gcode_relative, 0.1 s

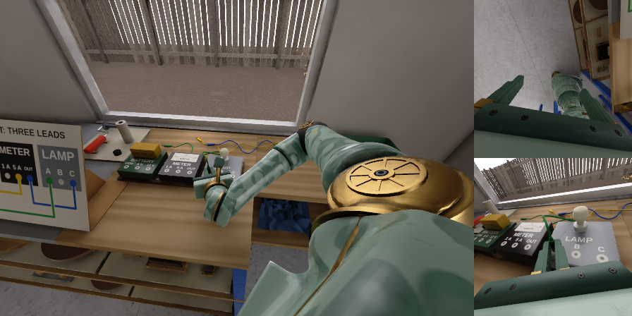R 496 -356 68, 78 -54 -33, -57 -82 -1, 9. L 468 311 349, 0 0 -100, 0 -100 0, 110. Base. Head -52 41. Camera 146 -65 512, 47 -59 -65, -79 -62 0

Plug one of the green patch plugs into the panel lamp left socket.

T1 G91 G1 X-0.1 Y0.0 Z-3.8 A0.0 B0.0 C0.0 S0.5
